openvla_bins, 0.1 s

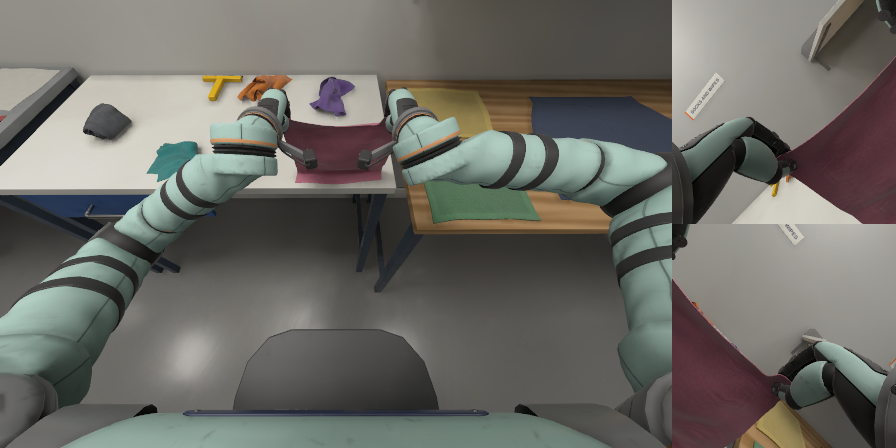R 106 -204 447, 0 -11 99, 0 -99 -11, 0, tips 13 37 102, 17 46 104, 3 46 103. L -101 -204 449, 0 -10 100, -1 100 10, 0, tips 13 -36 103, 17 -47 105, 4 -45 103. Base. Head 0 50. Camera 1305, 0 -50 -87

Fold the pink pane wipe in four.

128 122 118 120 128 127 0 128 128 128 128 128 128 128 128 128 128 121 118 119 127 127 0 128 128 128 128 128 128 128 128 128 128 128 128 128 128
